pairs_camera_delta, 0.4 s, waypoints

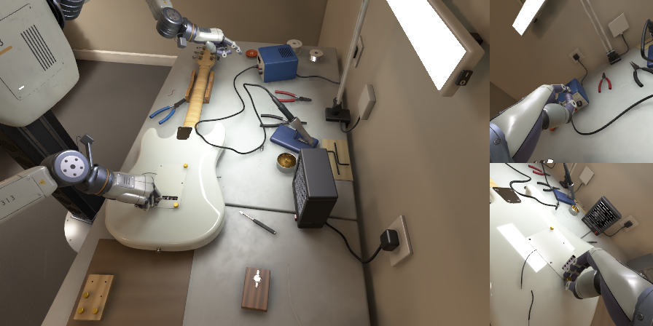R -257 101 725, 0 61 79, 98 -17 13, 2, tips 14 38 124, 24 54 125, 6 56 126, -10 43 56, -22 42 51. L -77 -390 1031, 37 49 79, -90 40 17, 0, tips 33 -78 94, 29 -110 121, 5 -40 64, -10 -37 59, -22 -37 54. Base. Camera 716, 0 -61 -79

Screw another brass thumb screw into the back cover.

R: position x=+3 y=+0 z=+0 rotation rx=+0.2 ry=+33.4 rz=+42.9 grip=-2 thumb thumb_x=+2 thumb_y=+14 thumb_z=-4 index index_x=-2 index_y=-5 index_z=-2 middle middle_x=+0 middle_y=-8 middle_z=-4 ring ring_x=-1 ring_y=-1 ring_z=+0 little little_x=+0 little_y=+0 little_z=+0 | L: position x=+0 y=+0 z=+0 thumb thumb_x=+0 thumb_y=+0 thumb_z=+0 index index_x=+0 index_y=+0 index_z=+0 middle middle_x=+0 middle_y=+0 middle_z=+0 ring ring_x=+0 ring_y=+0 ring_z=+0 little little_x=+0 little_y=+0 little_z=+0 | base forward=+0 left=+0 turn_left=+0.0
